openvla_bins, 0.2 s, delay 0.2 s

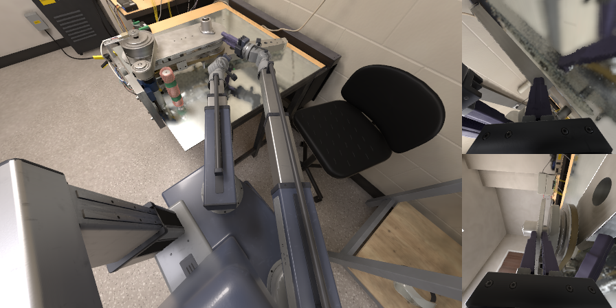R -35 -578 758, -78 -60 19, -8 40 91, 10. L -9 -528 853, 23 -65 72, -56 52 65, 0. Camera 1283, 0 -45 -89

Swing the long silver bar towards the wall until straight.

128 128 128 128 128 128 0 129 122 131 128 128 128 1
